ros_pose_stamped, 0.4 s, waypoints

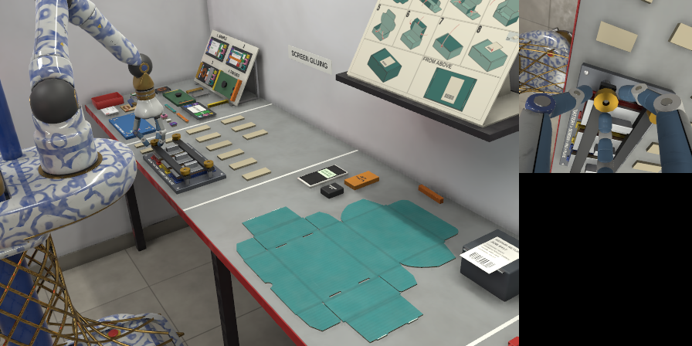R 370 278 65, 1 -2 -100, 98 -20 1, 37, tips 0 -27 147, 23 13 146, -23 13 147. Base. Camera -121 -1381 808, 41 78 -47, 86 -50 -7
pose: {position: {x: 0.3704, y: 0.2781, z: 0.0649}, orientation: {x: 0.776, y: 0.631, z: -0.003, w: 0.011}}
gripper: {position: 0.0370}
thumb: {thumb_x: 0.0000, thumb_y: -0.0266, thumb_z: 0.1469}
index: {index_x: 0.0229, index_y: 0.0134, index_z: 0.1465}
middle: {middle_x: -0.0230, middle_y: 0.0129, middle_z: 0.1468}
base: {forward: 0.0000, left: 0.0000, turn_left: 0.000}

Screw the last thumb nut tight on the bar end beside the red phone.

pose: {position: {x: 0.3704, y: 0.2787, z: 0.0650}, orientation: {x: 0.401, y: 0.916, z: -0.001, w: 0.013}}
index: {index_x: 0.0224, index_y: 0.0130, index_z: 0.1464}
middle: {middle_x: -0.0227, middle_y: 0.0123, middle_z: 0.1468}
